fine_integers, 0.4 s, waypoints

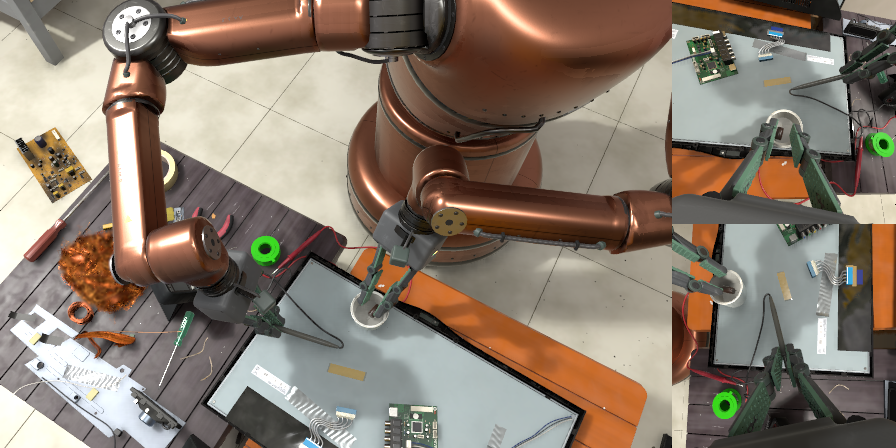R 451 -526 77, 17 28 -94, 86 -51 0, 9. L 455 -345 79, 29 -41 -86, -83 -56 0, 24. Camera 766 -481 1020, -44 10 -89, 26 97 -2
45082,-52578,7742,-25590,-14588,-4348,933,45505,-34537,7898,24930,-13181,6774,2410

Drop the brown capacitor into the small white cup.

39252,-54330,8427,-25865,-13687,-4938,30,44721,-31558,13172,24920,-13173,6792,5499
